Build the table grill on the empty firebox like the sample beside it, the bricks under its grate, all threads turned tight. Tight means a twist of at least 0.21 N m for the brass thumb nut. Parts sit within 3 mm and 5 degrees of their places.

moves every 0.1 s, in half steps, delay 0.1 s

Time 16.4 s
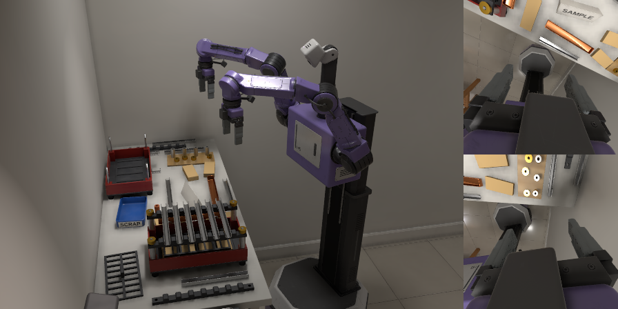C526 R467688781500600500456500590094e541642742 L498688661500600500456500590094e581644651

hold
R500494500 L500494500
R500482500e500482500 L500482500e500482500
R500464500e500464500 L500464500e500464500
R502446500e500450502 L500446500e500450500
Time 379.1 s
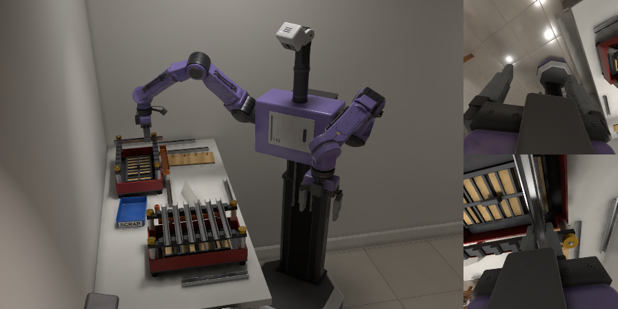C526 R398733749500600500480500598020e464634719 L565699552500600500413500549094e611638621

hold
R500502500500500500510
R500502500500500500508
hold
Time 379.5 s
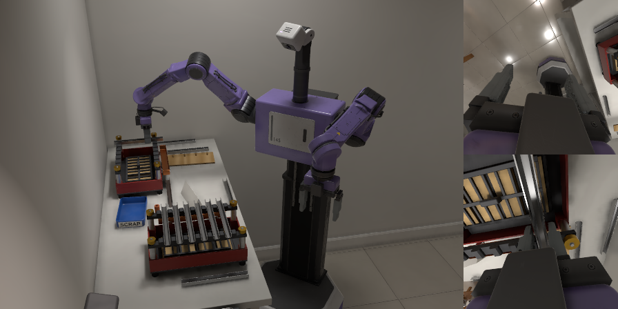C526 R398733749500600500480500598030e463635719 L565699552500600500413500549094e611638621

hold
hold
hold
R500472502
R505448505
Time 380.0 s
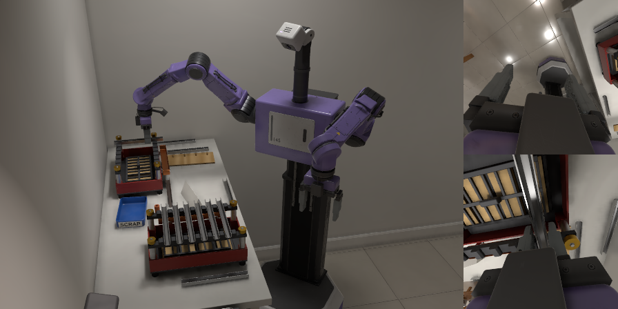C526 R398733749500600500480500598028e463635719 L565699552500600500413500549094e611638621

R531434526e541468499
R565446549e548464505
R590476570e548464514
R602506579e538472514
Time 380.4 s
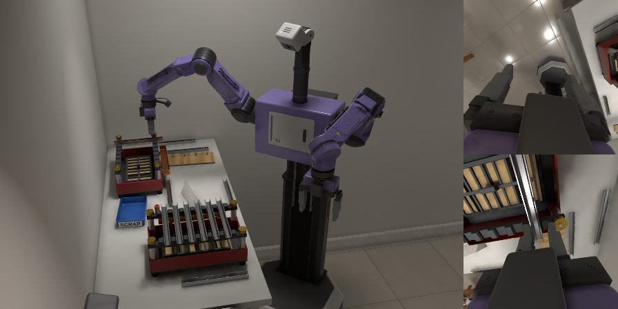C526 R405723755499600500480500598028e469630719 L565700552500600500413500549094e611638621

R607528584e523484509
R607534584e509494502
R607536584e498502498
R607536584502500498503e490504510
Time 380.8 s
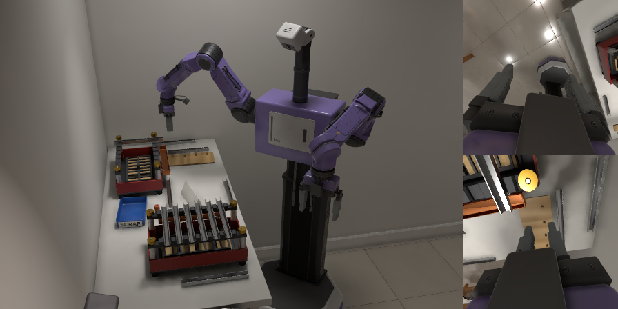C526 R424727770499600500480500598028e475626722 L565699552500600500413500549094e611638621

R605550581e474512520
R595566575500500500500e461518538
R577590560e442534544
R555604545e439540557
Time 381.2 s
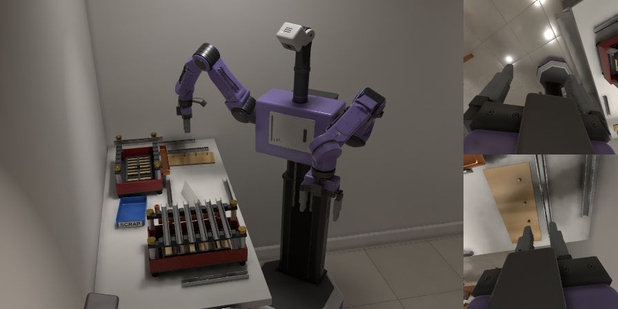C526 R443737784499600499480501598031e471627725 L565699552500600500413500549094e611638621

R532598525e444544550
R515578511e455538535
R507544503
hold
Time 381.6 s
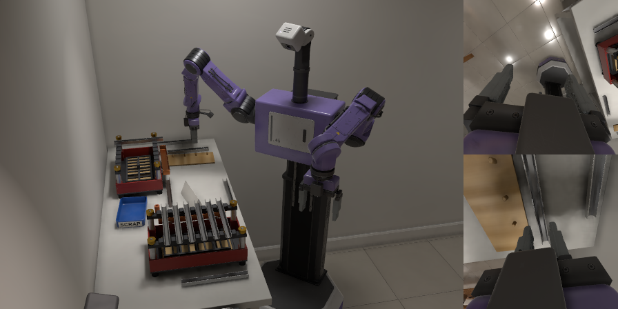C526 R448754788500600499480501598031e461634735 L565699552500600500413500549094e611638621

R502502500
hold
hold
hold
hold
